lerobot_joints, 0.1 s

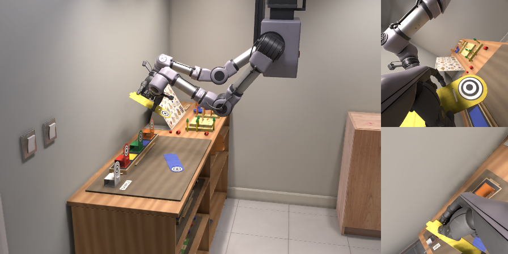R joints 48 -14 61 27 -79 91, 706 25 300, 11 97 -19, 44 -22 -87, 0, tips 15 39 125, 21 54 125, 5 53 126, -11 40 66, -27 38 59. L joints 30 -9 90 41 -91 -80, 606 56 246, 39 -23 -89, -1 97 -25, 37, tips 15 -11 114, 24 -81 115, 5 -45 63, -12 -43 56, -28 -40 51. Torso joints 686. Base. Camera -24 2187 853, 19 -93 -31, -98 -21 0
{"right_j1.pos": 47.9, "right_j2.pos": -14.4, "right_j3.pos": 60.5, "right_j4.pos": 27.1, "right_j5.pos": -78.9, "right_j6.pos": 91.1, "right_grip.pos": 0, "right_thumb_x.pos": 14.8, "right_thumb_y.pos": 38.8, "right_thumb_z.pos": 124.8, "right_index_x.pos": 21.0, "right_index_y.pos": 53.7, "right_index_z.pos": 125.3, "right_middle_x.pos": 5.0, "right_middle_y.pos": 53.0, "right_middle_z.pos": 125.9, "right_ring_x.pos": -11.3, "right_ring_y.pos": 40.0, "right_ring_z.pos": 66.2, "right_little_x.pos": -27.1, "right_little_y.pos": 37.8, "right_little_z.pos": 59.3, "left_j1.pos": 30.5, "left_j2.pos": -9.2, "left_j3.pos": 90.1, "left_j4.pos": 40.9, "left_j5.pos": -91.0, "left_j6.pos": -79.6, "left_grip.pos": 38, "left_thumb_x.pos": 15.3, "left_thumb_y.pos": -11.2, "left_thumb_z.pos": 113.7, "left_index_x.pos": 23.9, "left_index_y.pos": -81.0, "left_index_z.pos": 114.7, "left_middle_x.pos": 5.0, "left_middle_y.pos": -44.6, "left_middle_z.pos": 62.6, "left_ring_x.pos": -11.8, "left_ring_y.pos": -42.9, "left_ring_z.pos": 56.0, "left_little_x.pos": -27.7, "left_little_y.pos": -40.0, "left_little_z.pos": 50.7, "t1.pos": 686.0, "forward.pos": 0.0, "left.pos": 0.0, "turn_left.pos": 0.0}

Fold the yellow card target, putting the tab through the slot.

{"right_j1.pos": 47.9, "right_j2.pos": -14.4, "right_j3.pos": 60.5, "right_j4.pos": 27.1, "right_j5.pos": -78.9, "right_j6.pos": 91.1, "right_grip.pos": 0, "right_thumb_x.pos": 16.8, "right_thumb_y.pos": 51.8, "right_thumb_z.pos": 119.8, "right_index_x.pos": 21.0, "right_index_y.pos": 48.7, "right_index_z.pos": 123.3, "right_middle_x.pos": 5.0, "right_middle_y.pos": 47.0, "right_middle_z.pos": 122.9, "right_ring_x.pos": -11.3, "right_ring_y.pos": 40.0, "right_ring_z.pos": 64.2, "right_little_x.pos": -27.1, "right_little_y.pos": 37.8, "right_little_z.pos": 58.3, "left_j1.pos": 30.4, "left_j2.pos": -9.1, "left_j3.pos": 90.7, "left_j4.pos": 41.0, "left_j5.pos": -91.5, "left_j6.pos": -79.2, "left_grip.pos": 35, "left_thumb_x.pos": 15.3, "left_thumb_y.pos": -11.2, "left_thumb_z.pos": 114.7, "left_index_x.pos": 23.9, "left_index_y.pos": -80.9, "left_index_z.pos": 115.7, "left_middle_x.pos": 5.0, "left_middle_y.pos": -44.7, "left_middle_z.pos": 62.6, "left_ring_x.pos": -11.7, "left_ring_y.pos": -43.0, "left_ring_z.pos": 56.0, "left_little_x.pos": -27.5, "left_little_y.pos": -40.0, "left_little_z.pos": 50.7, "t1.pos": 686.0, "forward.pos": 0.0, "left.pos": -0.1, "turn_left.pos": 0.0}
